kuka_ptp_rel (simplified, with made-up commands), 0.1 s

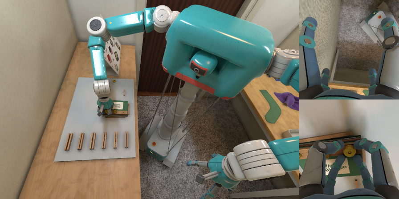R joints 46 66 -75 98 71 -63 156, 402 -375 53, 0 -1 -100, -34 -94 0, 29, tips 0 -21 124, 21 0 123, 0 21 123, -21 0 123. L joints 97 46 -94 83 -73 76 -37, 518 180 298, 0 0 -100, 0 -100 0, 126, tips 0 73 123, 73 0 123, 0 -73 123, -73 0 123. Torso joints 606. Base. Camera 714 -18 793, -57 -20 -79, -48 87 13

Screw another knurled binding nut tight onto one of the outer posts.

R: PTP_REL {A1 0.56, A2 0.10, A3 -0.88, A4 0.05, A5 0.25, A6 0.54, A7 -12.07}
R: GRIP(29.3)
R: SET_middle({middle_x 0.0, middle_y 1.2, middle_z 0.0})
